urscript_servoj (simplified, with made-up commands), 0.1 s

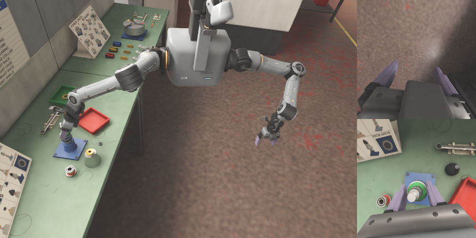R joints 111 12 115 108 32 -4 57, 294 -714 1045, 2 -48 -88, -100 -5 0, 50. L joints -10 81 -11 119 -75 -18 116, 298 444 917, 0 0 -100, 0 -100 0, 94. Torso joints 499. Base. Camera 1147 -259 2043, -68 12 -72, 9 99 8
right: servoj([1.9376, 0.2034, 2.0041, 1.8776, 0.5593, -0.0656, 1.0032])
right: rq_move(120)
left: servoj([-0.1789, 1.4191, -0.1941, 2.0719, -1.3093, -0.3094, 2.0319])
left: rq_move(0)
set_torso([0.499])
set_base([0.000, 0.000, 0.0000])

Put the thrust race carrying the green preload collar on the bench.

right: rq_move(148)
set_base([0.000, 0.000, 0.0004])
